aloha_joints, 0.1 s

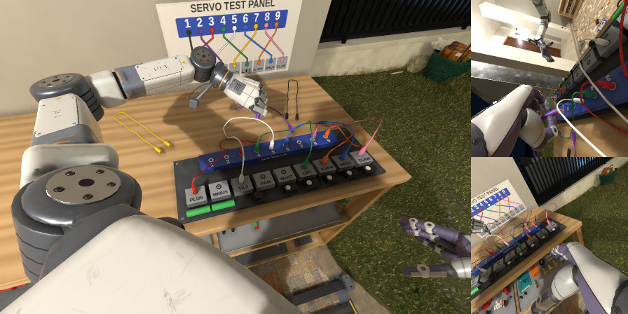R joints 14 67 -25 128 -91 40 -130, 426 -143 106, -21 82 -53, 98 15 -15, 96, tips 15 -12 123, 21 106 124, 4 106 125, -13 107 122, -28 104 102. L joints 60 76 -63 95 -38 56 65, 545 309 140, 57 -35 -75, 23 94 -26, 1, tips 19 -34 106, 19 -57 108, 7 -45 63, -10 -43 56, -22 -42 51. Torso joints 618. Base. Head 40 50. Camera 109 49 525, 49 41 -77, 64 -77 0
[1.054, 1.331, -1.101, 1.664, -0.667, 0.974, 1.127, 0.02, 0.019, -0.034, 0.106, 0.019, -0.057, 0.108, 0.007, -0.045, 0.063, -0.010, -0.043, 0.056, -0.022, -0.042, 0.051, 0.239, 1.170, -0.428, 2.226, -1.590, 0.703, -2.262, 1.00, 0.015, -0.012, 0.123, 0.021, 0.106, 0.124, 0.004, 0.106, 0.125, -0.013, 0.107, 0.122, -0.028, 0.104, 0.102, 0.618, 0.000, 0.000, 0.000, 0.696, 0.874]

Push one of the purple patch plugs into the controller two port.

[0.918, 1.506, -1.063, 1.804, -0.483, 0.970, 0.731, 0.01, 0.020, -0.043, 0.102, 0.021, -0.049, 0.103, 0.007, -0.045, 0.063, -0.011, -0.043, 0.055, -0.021, -0.042, 0.051, 0.239, 1.170, -0.429, 2.226, -1.591, 0.704, -2.262, 1.00, 0.015, -0.012, 0.123, 0.021, 0.106, 0.124, 0.004, 0.106, 0.125, -0.013, 0.107, 0.122, -0.028, 0.104, 0.102, 0.618, 0.000, 0.000, 0.000, 0.694, 0.873]
